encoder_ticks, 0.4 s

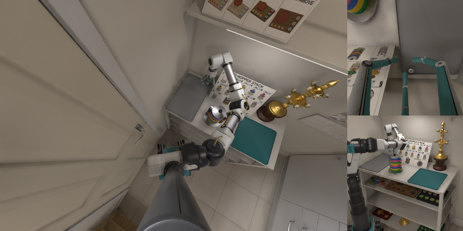R joints 64 51 -43 72 -122 110 171, 602 -429 125, 0 -12 -99, 96 29 -4, 46, tips 0 -29 199, 26 15 200, -25 15 199. Torso joints 394. Base. Camera 45 -19 1032, 33 -5 -94, -17 -99 0
2778,2627,1564,2872,658,3295,3993,46,0,-29,199,26,15,200,-25,15,199,394,0,0,2048

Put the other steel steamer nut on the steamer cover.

2825,2525,1537,2590,563,3158,3865,46,0,-29,200,25,15,200,-25,15,199,394,0,0,2048
